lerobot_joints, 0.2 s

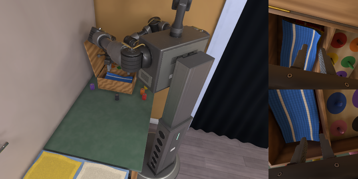R joints 88 -3 -116 87 -65 -1 136, 476 -5 132, 2 -1 -100, 70 -72 2, 29. L joints 89 6 -121 66 -60 11 -163, 605 121 132, 1 -1 -100, 70 -72 2, 28. Torso joints 840. Base. Camera -516 663 969, 61 -45 -65, -56 -83 6
{"right_j1.pos": 88.1, "right_j2.pos": -3.5, "right_j3.pos": -116.0, "right_j4.pos": 86.8, "right_j5.pos": -64.9, "right_j6.pos": -1.4, "right_j7.pos": 136.3, "right_grip.pos": 26, "left_j1.pos": 88.8, "left_j2.pos": 6.1, "left_j3.pos": -121.1, "left_j4.pos": 65.6, "left_j5.pos": -59.7, "left_j6.pos": 10.9, "left_j7.pos": -162.8, "left_grip.pos": 26, "t1.pos": 840.5, "forward.pos": 0.0, "left.pos": 0.0, "turn_left.pos": 0.0}

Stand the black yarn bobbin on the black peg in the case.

{"right_j1.pos": 87.6, "right_j2.pos": -3.5, "right_j3.pos": -116.1, "right_j4.pos": 86.5, "right_j5.pos": -64.8, "right_j6.pos": -1.7, "right_j7.pos": 136.2, "right_grip.pos": 26, "left_j1.pos": 88.4, "left_j2.pos": 6.0, "left_j3.pos": -121.2, "left_j4.pos": 65.3, "left_j5.pos": -59.5, "left_j6.pos": 10.6, "left_j7.pos": -162.9, "left_grip.pos": 26, "t1.pos": 856.4, "forward.pos": 0.0, "left.pos": 0.0, "turn_left.pos": 0.0}
